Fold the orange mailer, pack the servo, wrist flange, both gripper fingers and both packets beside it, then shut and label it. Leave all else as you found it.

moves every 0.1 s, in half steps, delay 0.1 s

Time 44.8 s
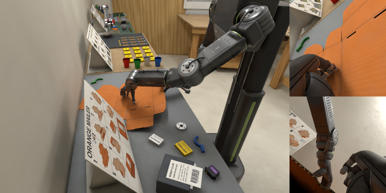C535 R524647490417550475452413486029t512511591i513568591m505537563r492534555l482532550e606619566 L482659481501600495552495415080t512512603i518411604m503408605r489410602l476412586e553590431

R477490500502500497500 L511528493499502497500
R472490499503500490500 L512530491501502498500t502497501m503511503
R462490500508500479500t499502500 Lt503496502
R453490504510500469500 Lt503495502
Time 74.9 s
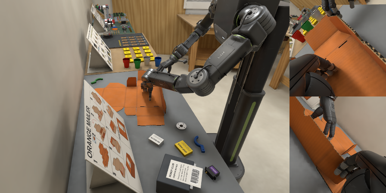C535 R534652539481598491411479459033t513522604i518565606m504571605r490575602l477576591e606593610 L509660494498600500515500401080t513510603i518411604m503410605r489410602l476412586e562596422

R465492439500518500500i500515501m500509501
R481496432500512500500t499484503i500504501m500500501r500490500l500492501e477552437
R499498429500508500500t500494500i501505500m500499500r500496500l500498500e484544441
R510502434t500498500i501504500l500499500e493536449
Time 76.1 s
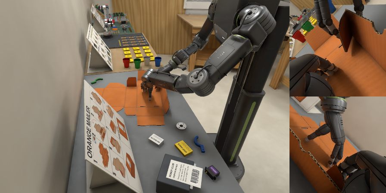C535 R530650515480598494407479471040t513516604i518569606m503567605r490565602l476567592e600610589 L509660494498600500515501401080t513510603i518411604m504410605r489410602l476412586e562596422

R499502495t502520493i500489498m500495499
R498500496t501505498i500496499m500499499
R497500498t501509497i500489497m500491499r500496500l500496500
R494500499i500490497m500491499r500491500l500491500
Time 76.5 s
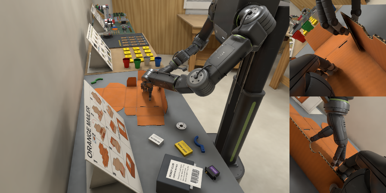C535 R530651514480598494407479471011t514535600i518557604m504561604r490564602l476566592e600611588 L509660494498600500515501401080t513510603i518411604m503410605r489410602l476412586e562596422

Rt501509497i500490497m500492499r500491500l500491500 Lm498493499
R497502498t501512495i499490497m500495499r500493500l501493500
R497502498t501515493i499488496m500496499
R496502495t502517492i500486496
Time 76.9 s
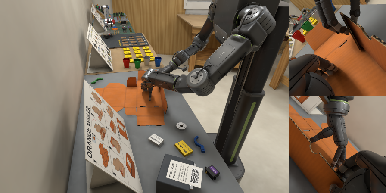C535 R530651513480598494407479471005t514535600i517555604m504552603r490555603l477556592e600611587 L509660494498600500515500401080t513510603i518411604m503410604r489410602l476412586e562596422

Rm500497499 Lm498493501
Rt502516493m500496499r500497500l500498500
R495500497t501510497i500489497m500497500l500497500
R492498498t501505498i500493498m500499500r500498500l500498500
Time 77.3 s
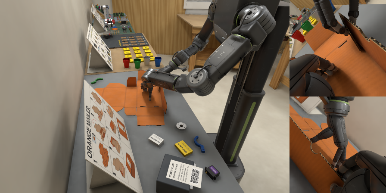C535 R529650513480598494406479471004t513536601i518555604m503551603r490553603l477554592e600611587 L509660494498600500515500401080t513510603i518411604m503411604r489410602l476412586e562596422

R489496498t500502499i500498499r500501500l500501500 Lm499492501
R489490498t500502499i500500499m500500499r500502500
R492468498t500501499i500501500m500501499r500503500l500503500
R496444500m500501500 Lm499492501
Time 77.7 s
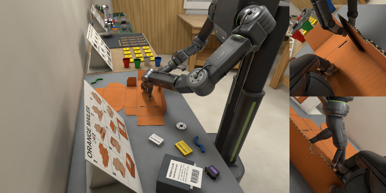C535 R528650513480598494406479471007t513533602i517555604m503550603r490552603l477554592e599611586 L509660494498600500515500401080t513510603i518411604m503410604r489410602l476412586e562596422

R496428502t500502499i500501500m500502500r500502500l500502500
R495430509500496500500t500499499i500503500m500504500r500504500l500504500
R489454526497482501500t500486502i500510500m500511501r500509500l500511500 Lm498493501
R483478543496468502500t500489503i500504501m500505502r500505500l500505500
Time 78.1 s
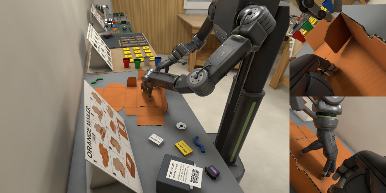C535 R528638512480598494407479471008t513534601i517557604m503553603r490555603l477557592e596610587 L509660494498600500515500401080t513510603i518411604m503410605r489410602l476412586e562596422

R477494556493458503500t500485503i500507501m500508502r500507500l500507500
R474498562492456505500t499492501i500502500m500503501r500503500l500502500e479414592 Lm498494501
R474500562492454505500t500493501i500502500m500504501r500503499l500503500
R474500562492456505500i500499500
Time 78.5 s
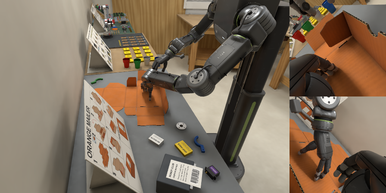C535 R525635520480597487416476451033t513518604i517565605m503562605r490563603l477566592e593599601 L509660494498600500515501401080t513510603i518411604m503410606r489410602l476412586e562596422

R474500562491456504500m500501500
R475500557491460504500
R478498543493474503500l500499500 Lm498493500
hold
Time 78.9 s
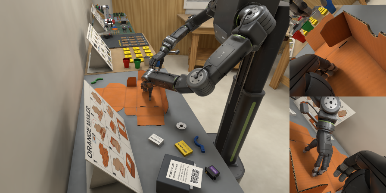C535 R521635530482596477434471431036t513515605i517564605m503564605r490564602l477566592e588582613 L509660494498600500515501401080t513510603i518411604m503411606r489410602l476412586e562596422

Lm498492499
hold
hold
hold
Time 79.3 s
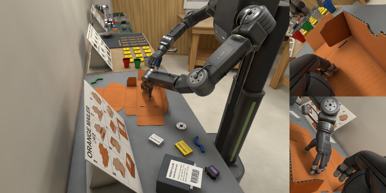C535 R520635532483595475437470428036t513515605i517564605m503564605r490564602l477566592e586578615 L509660494498600500515501401080t513510603i518411604m503410605r489410602l476412586e562596422

hold
R498502503
R498504503
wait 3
R494502510500490500500r500499500 Lm498493501
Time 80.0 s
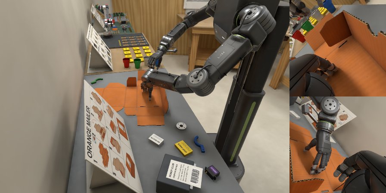C535 R520635533483595475437470428036t513515605i517564605m503564605r490564602l477566592e586578615 L509660494498600500515500401080t513510603i518411604m503410605r489410602l476412586e562596422

R491500523497480501500
R484500535497476501500
R478500543496474502500t500501500i500499500m500499500
R474500550495468504500
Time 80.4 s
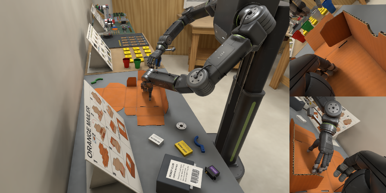C535 R519635536485595472446469422036t513515605i517564605m503564605r490564602l477566592e582571616 L509660494498600500515500401080t513510603i518411604m503410605r489410602l476412586e562596422

R475498553492462505500t500503500l500499500
R476496555491456506500t500501500i500499500
R476498555491456506500m500499500r500499500
R473500556492456505500
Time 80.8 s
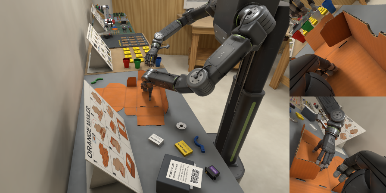C535 R515635546490594466467465412033t513517605i517563605m503563605r490564602l477565592e583573616 L509660494498600500515500401080t513510603i518411604m503411605r489410602l476412586e562596422

R474506554493456503500t500503500i500499500r500498500l500499500
R475518553493458503500t500501500m500499500 Lm498492500
R480534537495466504500r500497500l500497500
R488554516t500506499i500497500m500498500
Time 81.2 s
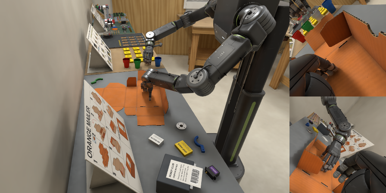C535 R511636555497591460492459409031t513518605i517562605m503562605r490562602l477564592e578578611 L509660494498600500515500401080t513510603i518411604m503411605r489410602l476412586e562596422

R496566495t499502500i500499500r500499500l500500499
R499572486t500502500r500497500l500497500
R501560479505500499500t500510498i500495499m500497499r500495500l500494500
R499538474510500499500t500501500i500499500m500499500r500499500l500498500
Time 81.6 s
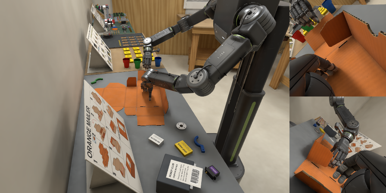C535 R510647554499591459497459409026t513521604i517560605m503560605r490558602l477561592e573584604 L509660494498600500515501401080t513510603i518411604m504410605r489410602l476412586e562596422

R499516467514500499500t500503500i500496500m500496500r500496500l500495500
R500506462516500500500t500501501i500497501m500496501r500496500l500495500
R500502469513500501500i500496500m500496500
R500502481t500498500i500495500m500495500r500497500
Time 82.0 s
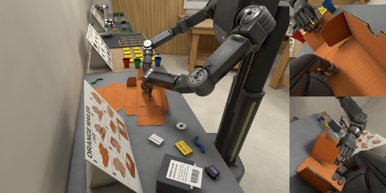C535 R510650548499594467497467406018t513525605i517555606m503555605r490554602l477554592e572586602 L509660494498600500515501401080t513510603i518411604m504410605r489410602l476412586e562596422

R499500495503500499500t500507498i500496499m500498499r500497500l500498500
Rt501515495i500494498m500498499
Rt502523491i500491496m500497498
Rt504527486i500487494m500494497
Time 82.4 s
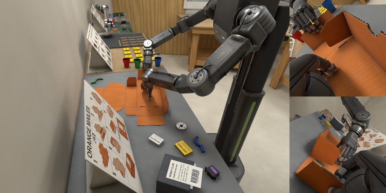C535 R510650547499595469497469405001t513536601i517548603m503551604r490550602l477552592e571585602 L509660494498600500515501401080t513510603i518411604m504410605r489410602l476412586e562596422

Rr500496499 Lm497492500
Rt503520489i499487495m501494498r500495498l501497499
R499494497505500499500
R498476487517500499500t503521488i498486494m500494498r501495498
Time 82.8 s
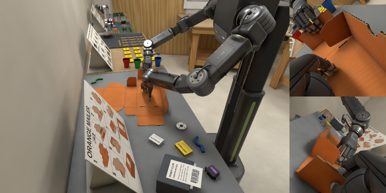C535 R510650547499595469498469405000t513538601i518547603m504549603r489550602l477552592e571585602 L509660494498600500515501401080t513510603i518411604m503410605r489410602l476412586e562596422

R499460478528500501500t503522488i499486494m500494498l500498500e485454521
R499452474533500499500
R499452467533502499500r500496499
R500454462532502498500t504523487i498485493m500493497l500497499
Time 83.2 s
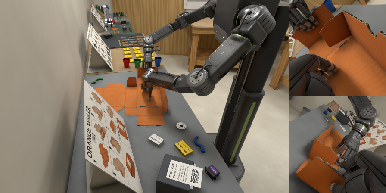C535 R510644543500599486498486401000t513538601i519547604m504549604r490550602l477551592e569579605 L509660494498600500515500401080t513510603i518411604m503410605r489410602l476412586e562596422

R501458456531500500500
R502462454531500500500
R501468452532500498500
R501472449532502498500
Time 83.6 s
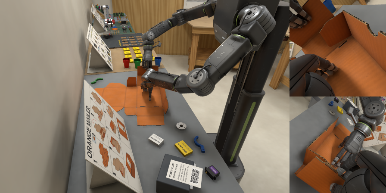C535 R511637536500600506498506400000t513537602i520546604m503548604r490549602l477550591e563573603 L509660494498600500515501401080t513510603i518411604m503410605r489410602l476412586e562596422

R501476444531502500500 Lm498495501
R502480443531500500500
R501486452526500499500 Lm498497501
R501492472 Lm498498501
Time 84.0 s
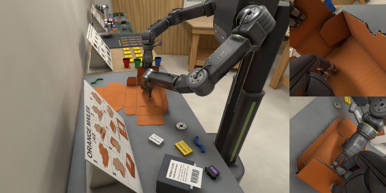C535 R511633526501597525498525403000t514537602i520546604m503548604r490549602l477550591e555570596 L509660494498600500515501401080t513510603i518411604m503407605r489410602l476412586e562596422

R501496503499502502500
R498504541478500501500t504525485i497484492m501493497r501495498l501499500e531500542 Lm498499502
R498514569464500501500 Lm498500502
R496526580455500501500 Lm498501502
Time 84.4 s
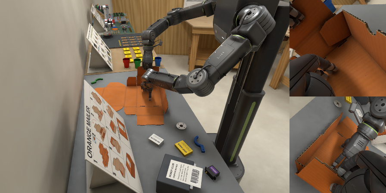C535 R511633528501598522498522403000t514537602i517547604m504548604r490549602l477550591e554569595 L509660494498600500515501401080t513510603i518411604m503407604r489410602l476412586e562596422

R497530571462502500500t502515493i500491496m500496498r500498499l500499500 Lm498502502
R496522545477502500500t501501500i501498500m499500500r499500500l500499500
Rt500499500i501501500m500501500r500501500l500501500 Lm498502503
Rt500499500i501502500m500502500r500502500l500502500
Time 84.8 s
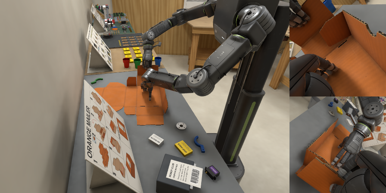C535 R511637538500600502498502400000t513536602i517547604m504549604r489550602l477550592e563572604 L509660494498600500515500401080t513510603i518411604m503408604r489410602l476412586e562597422

Lm499502503
Lm499503503
R500492504t500496500i501503500m500504500r500504500l500504500 Lm499504503
R499474509t500496499i501503500m500502500
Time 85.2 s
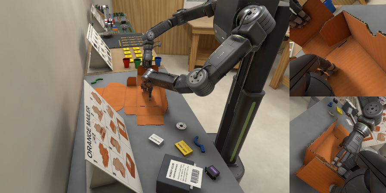C535 R511637538500600502497502400003t513535602i518549604m504550604r490552602l477552592e564572604 L509660494498600500515501401080t513510603i518411604m503408605r489410602l476412586e562597422

R499458513t500493500i501505500m500503500r500504500l500505500 L504516498m499504503
R498448515t500491502i500506501m500505501r500505500l500506500 L504498498m499504503
R498454515t500491502 L502480497m499505502
R501470510i499504501m500504501 L501464498
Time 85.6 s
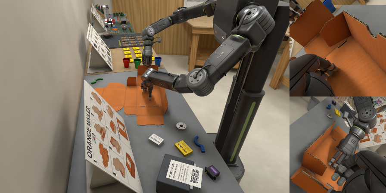C535 R510630540500600502497502400017t513526603i518556605m504556605r490557602l477559592e565570606 L509660494499600499515499401080t513510603i518411604m502408606r489410602l476412586e562596422

Rt500496501 L501458498m501503500
R505496499 L505470499m501499499
Lm501498498
hold
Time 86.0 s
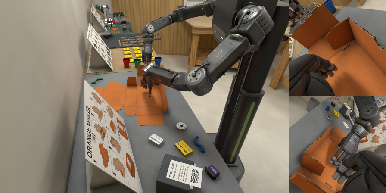C535 R510627541500600502497502400025t513520604i518558605m504558605r490559602l477561592e565568608 L509654494500600496515496401080t513511603i518411604m503412607r489410602l476412586e561594420

hold
L501500498m500499500
hold
R504498498
R505496496 L502500497
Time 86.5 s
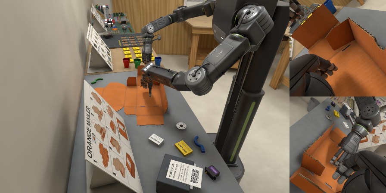C535 R510628541500600502497502400025t513520604i518558605m504558605r490559602l477561592e565568608 L509654494500600496515496401080t513511603i518411604m503410605r489410602l476412586e560594420

R505496496
hold
hold
hold
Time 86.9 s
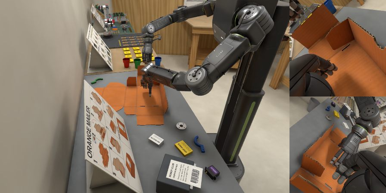C535 R510627541500600502497502400025t513520604i518558605m504558605r490559602l477561592e565568608 L509654494500600496515496401080t513511603i518411604m503410605r489410602l476412586e560594420

hold
Li499500500m500512500r500505501l500501500
Li497500500m500534491r500528498l501515506
Li496500500m501547471r501552478l504541500
Li496500500m502537460r502546460l506552478
Lm501517469r501524459l504536462
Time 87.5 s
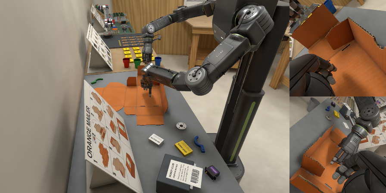C535 R510627541500600502497502400025t513520604i518558605m504558605r490559602l477561592e565568608 L509654494500600496515496401069t513511603i515411604m504446594r491442598l478432592e560594420

Lr501506478
Lm501501495r500501493l500500485
Lr500500498l501500496
R496504479t500495500i500505500m500505500r500504500l500504500 L503480499r500499497l501500496
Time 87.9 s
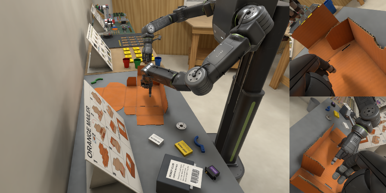C535 R510627541500600502497502400025t513520604i518558605m504558605r490559602l477561592e565568608 L509654494500600496515496401060t513510603i513412604m505463563r491467559l482468554e560594420

R483514440499502502500t500490500i500509500m500510500r500509500l500509500e463512461 L501440498l500499498
R468522403497504501500t500496500i500503500m500504500r500504500l500503500 L494412487502498501500t500499500i500501500l500500498
R460526382497504501500t500494500i500506500m500505500r500506500l500505500 L480408464504494500500t500494502i500507502m500500499r500500498l500500499
R460530377497504501500t500497500i500503500m500502500r500503500 L463430438506490501500i500502500m499500500r500500499
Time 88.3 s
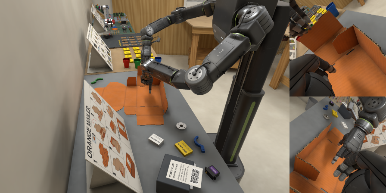C535 R507629532500600501496501400039t513514605i518565605m504566605r490565602l477567592e560570602 L509646494500600496515496401059t513510603i513413605m506463562r491466556l482467551e559591417

R460532377496504502500t500492500i500508500m500508500r500508500l500508500 L450458416509486501500t500494501i500502500
R466546390496504502500t500497500i500502500m500503500r500502500l500502500 L442482404511482502500t500487502i500508501m500500499r500500499l500500499
R475572414t500493500i500506500m500507500r500506500l501503500e470538407 L438496399511480502500t499500500i500497499m501500500r500500501l501500500
R483596443t500490500i500510500m500510500r500510500l500507497 L436500398511480505500t500500497i500498495r500500501
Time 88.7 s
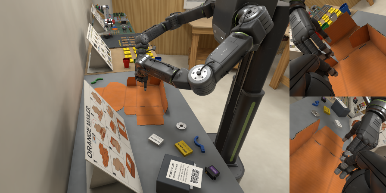C535 R500636511501600499494499400050t513508605i518571606m504571605r490571602l477573592e550576585 L500636480499600501523501403045t513501605i513423607m505463562r492466555l482467550e561587409

R491608473t500485499i500512500m500515499r500512500l500511496 L438500399510482503500t500498493i500501489m500500501l500500501e505486480
R499602490501502503500t500486498i500512499m500514499r500512500l500510495 L440504403510482503500t500492487i500505488
R503580499503502502500m500509500r500507500l500508496 L441518408509482505500t500490487i500507488
R503558502506502501500i500505499r500506500 L454540425507486504500t500493499i500505500m500500499r500500499l500500499
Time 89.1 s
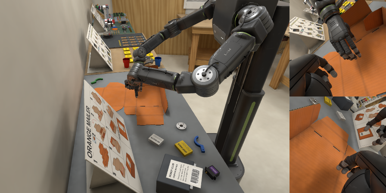C535 R497654503501600499494499400078t513494604i518584605m504586605r490584602l477584588e549584572 L489637462497600507534508406037t513496599i513428598m505463562r492466556l482467550e562585405

R502540501508500502500l499504498 L471566452505490503500t500501499i500500499m499500500l501500500
R503526499509500501500 L487586478t500498498i500499500m499500500
R505522503 L497598493t500491496i501509496m500500499r500500499l500500499
Rm499500502 L497586501t500482495i502518494m501500497r500500497l500500498
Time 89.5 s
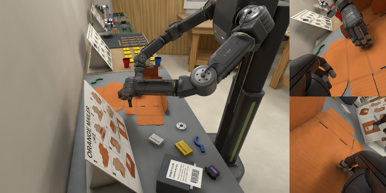C535 R497660503500600501493501400080t513490603i518589604m504590604r489590602l476588586e550587567 L482649452495599512541513410030t513490593i513431594m505463562r492466555l482467550e560589413

L499556502t500501498i500500498m501500500r500500501l500500501
Li499492500l500500501
R503520502508500498500 Lm500500502r500500502
Rm498499503
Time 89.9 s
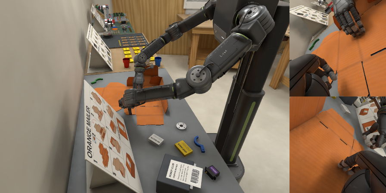C535 R497661503499600500493500400080t513490603i518589604m504590603r489590602l476588586e550587567 L482658452495599511541513410022t513485590i513436591m506463561r492466555l482467550e559591417

hold
R503520502m498499504
hold
L497502501
Rm498500503
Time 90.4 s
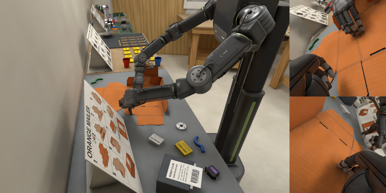C535 R497660503499600500493500400080t513490603i518589604m504590605r489590602l476588586e550587567 L482658452494599511541512410028t513489590i513432592m505463562r492466556l482467550e559591417

hold
Rm497500503 L497500501
hold
Rm497500502
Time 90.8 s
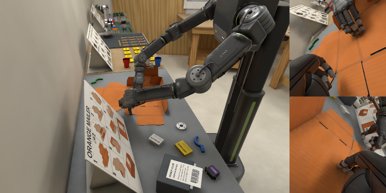C535 R497660503499600499493499400080t513490603i518589604m504590606r489590602l476588586e550587568 L482658452494599511541512409028t513489590i513432592m505463562r492466556l482467550e559591418

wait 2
L499516502
L498528503
Rm497500501 L500532504
L499526506
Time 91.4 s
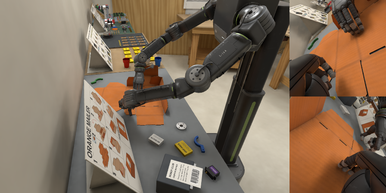C535 R497660503499600499493499400080t513490603i518589604m504589606r489590602l476588586e550587568 L482660452495599511541512410028t513489590i513432592m505463562r492466556l482467550e558591420

L499516509
Rm497500502 L499508513
L497502512
L498502511
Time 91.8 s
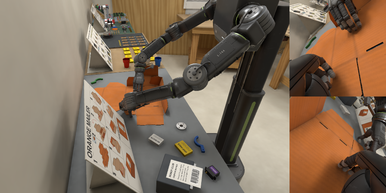C535 R497660503499600499493499400080t513490603i518589604m504590605r489590602l476588586e550587567 L482663454495599511541512410028t513489590i513432592m505463562r492466556l482467550e557592423

L498500511
Rm497501502 L499498509
L498494508
Rm497502502 L498490508
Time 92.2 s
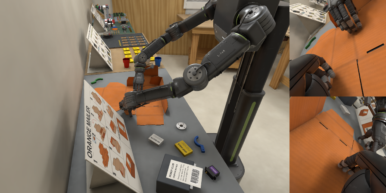C535 R497660503499600500493500400080t513490603i518589604m503589605r489590602l476588586e550587567 L482663455495599511541512409030t512491591i513432592m505463562r492466556l482467550e557592423

L498484508t502497499
L499480509t502496499
Rm497503502 L499472513t502496498
L499464518t502495498
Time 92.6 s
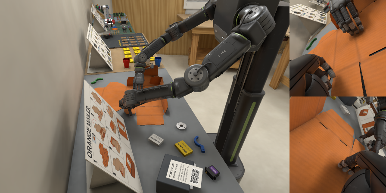C535 R497660503499600500493500400080t513490603i518589604m503589605r489590602l476588586e550587567 L482661455494599511541512409031t512491592i513432592m505463562r492466556l482467550e558592421

L498456527e502488473
L497454536t502494498
Rm497504501 L498458546t502495498
L498466553t502495498
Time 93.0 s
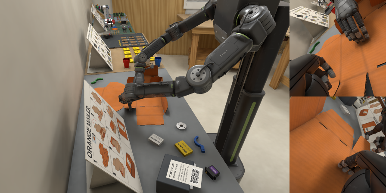C535 R497660503499600500493500400080t513490603i518589604m503589606r489590602l476588586e550587567 L481653458494599510541512409029t513490591i513432592m505463562r492466556l482467550e559590416

L497476559
L497486563
L497496563t500500499
L496504561t500502500
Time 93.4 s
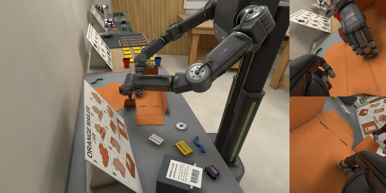C535 R497660504499600500493500400080t513490603i518589604m503590605r489590602l476588586e550587567 L481647467495599510541512409024t514485589i513432592m505463562r492466556l482467550e557589417

L497512559t499503501
L496520556t499504501
L497530552
L498538546t499503500
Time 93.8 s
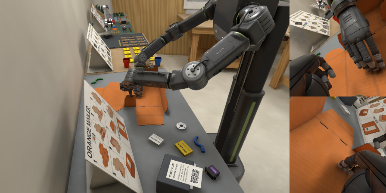C535 R497660504499600500493499400080t513490603i518589604m503591605r489590602l476588586e550587568 L481648478495599511541512409026t514487590i513432592m505463562r492466556l482467550e555590423

L499544537
Rm497501502 L498548527
L497548512
L499544502t500501500
